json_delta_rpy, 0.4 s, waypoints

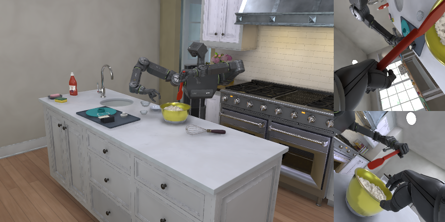R 356 -417 158, 30 54 -79, 39 69 62, 32, tips 13 17 105, 20 62 105, 5 61 105, -8 33 56, -17 32 50. L 454 -269 318, 73 -60 -33, 59 80 -15, 0, tips 29 -55 86, 17 -35 53, 4 -34 54, -8 -32 49, -18 -31 46. Base. Camera 2445 -728 711, -94 17 -29, 18 98 2

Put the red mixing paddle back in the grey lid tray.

{"right": {"position": {"x": -8.7, "y": 24.4, "z": 11.0}, "rotation": {"roll": -2.0, "pitch": -1.3, "yaw": 5.0}, "grip": 0.39, "thumb": {"thumb_x": 0.0, "thumb_y": 0.1, "thumb_z": 0.0}, "index": {"index_x": 0.0, "index_y": 0.1, "index_z": 0.0}, "middle": {"middle_x": 0.0, "middle_y": 0.1, "middle_z": 0.0}, "ring": {"ring_x": 0.0, "ring_y": -0.1, "ring_z": 0.0}, "little": {"little_x": 0.2, "little_y": 0.0, "little_z": 0.0}}, "left": {"position": {"x": -17.5, "y": 1.8, "z": -52.6}, "rotation": {"roll": 2.7, "pitch": 23.1, "yaw": 1.7}, "thumb": {"thumb_x": -0.3, "thumb_y": -0.5, "thumb_z": -0.4}, "index": {"index_x": -0.4, "index_y": 0.1, "index_z": 0.1}, "middle": {"middle_x": 1.0, "middle_y": 0.0, "middle_z": 0.0}, "ring": {"ring_x": -0.6, "ring_y": -1.0, "ring_z": -1.0}, "little": {"little_x": -0.9, "little_y": -4.8, "little_z": -4.4}}}
